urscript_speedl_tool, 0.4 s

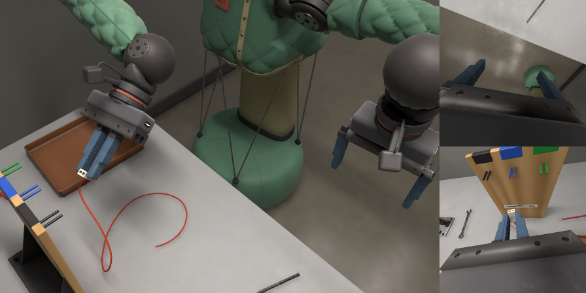R -212 506 408, -45 51 -73, -85 0 53, 13. L 241 494 378, 0 100 0, -78 0 63, 110. Camera 715, 0 74 67, 100 0 0

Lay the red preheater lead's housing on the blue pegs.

speedl(in_tool([0.124, 0.012, 0.010, 0.04, 0.88, 0.02]), a=5) # right
rq_move(255) # right
speedl(in_tool([0.000, 0.000, 0.000, 0.00, 0.00, 0.00]), a=5) # left
rq_move(0) # left
